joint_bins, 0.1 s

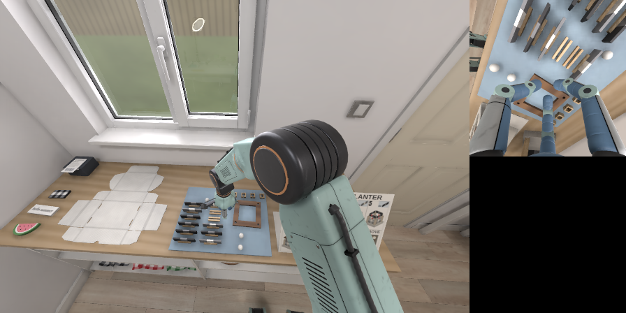R joints -33 36 103 -8 35 35, 405 279 117, 1 0 -100, 100 7 1, 24, tips 0 -20 146, 17 10 146, -17 10 146. Torso joints 284. Base. Camera 54 215 790, 73 5 -69, 6 -100 0

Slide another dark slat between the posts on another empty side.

120 132 130 124 123 145 42 128 128 128 128 128 128 128 128 128 128 128 128 128
